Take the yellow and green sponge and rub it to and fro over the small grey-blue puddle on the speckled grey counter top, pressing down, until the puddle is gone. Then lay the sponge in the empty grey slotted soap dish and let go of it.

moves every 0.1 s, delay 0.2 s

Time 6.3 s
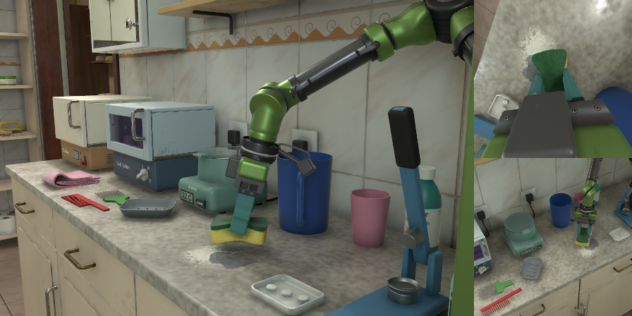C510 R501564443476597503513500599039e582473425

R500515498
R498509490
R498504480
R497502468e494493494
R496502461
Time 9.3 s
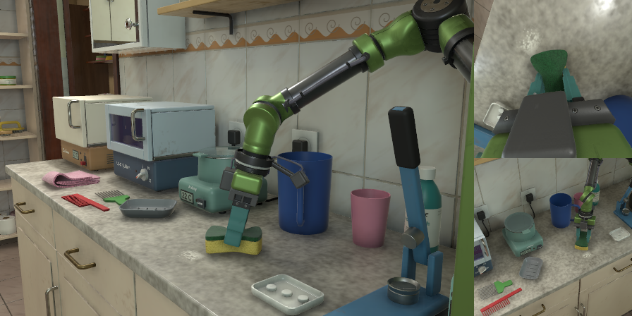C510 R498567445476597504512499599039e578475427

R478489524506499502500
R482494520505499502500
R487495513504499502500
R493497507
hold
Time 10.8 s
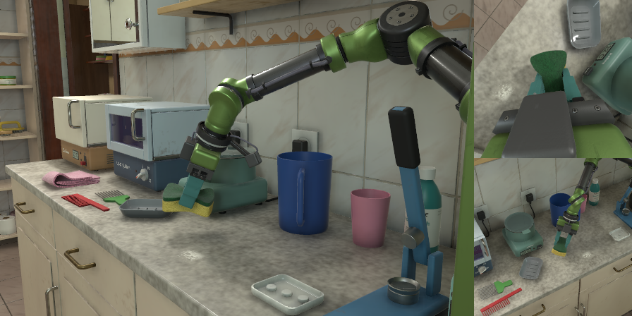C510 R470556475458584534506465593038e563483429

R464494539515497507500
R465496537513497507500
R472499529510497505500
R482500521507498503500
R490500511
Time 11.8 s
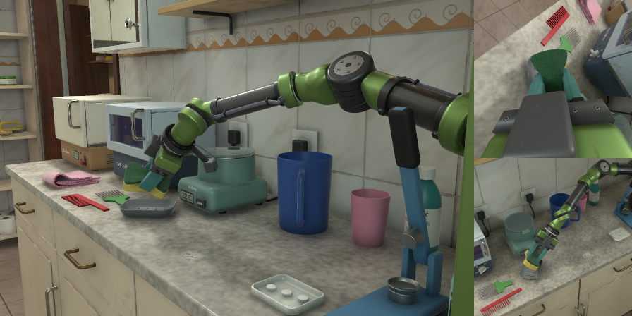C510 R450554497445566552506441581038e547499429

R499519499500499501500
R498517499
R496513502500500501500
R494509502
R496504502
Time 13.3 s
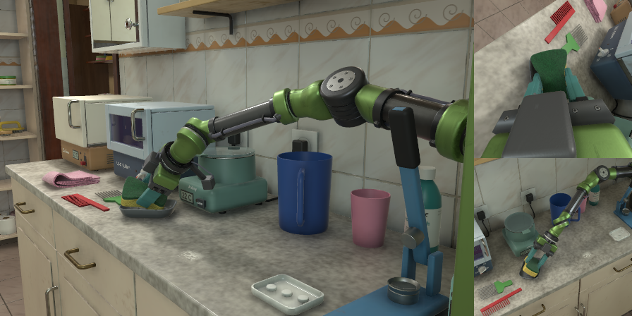C510 R448561498444564552506441581061e545505430

R502481499e506492501
R505474495
R508470492
R510468490
R511470489
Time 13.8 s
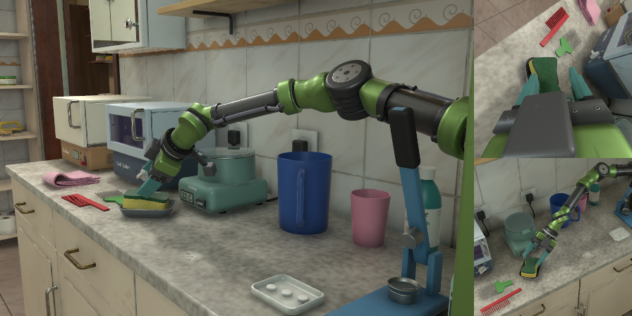C510 R450550497444564552507441580062e549498430

R509476491
R506484493
R503493497
R501498499
hold
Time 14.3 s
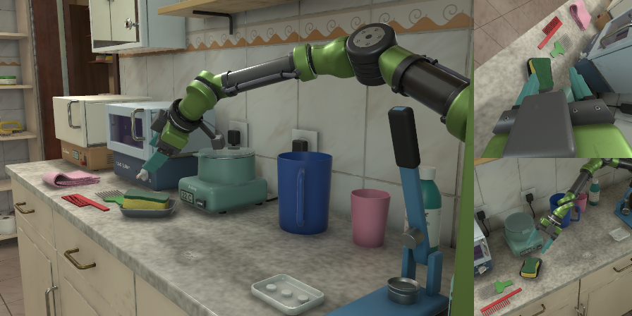C510 R454539493444564552507441580062e555487428

R500500500
hold
hold
hold
hold
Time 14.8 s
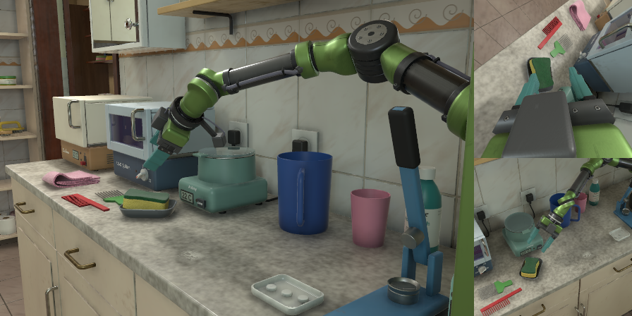C510 R454539493444564552506441581062e555487428

hold
hold
hold
hold
hold
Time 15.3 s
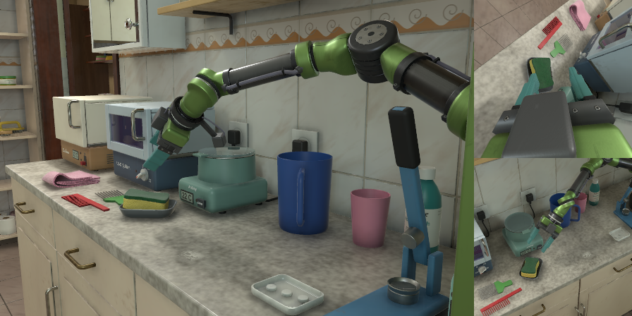C510 R454539493444564552506441581062e555488428

hold
hold
hold
hold
hold
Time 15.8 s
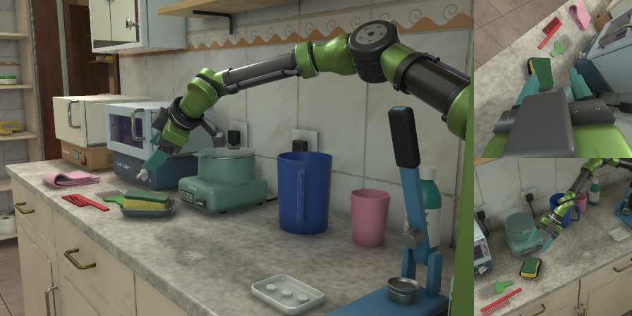C510 R454539493444564552506441581062e555488428

done
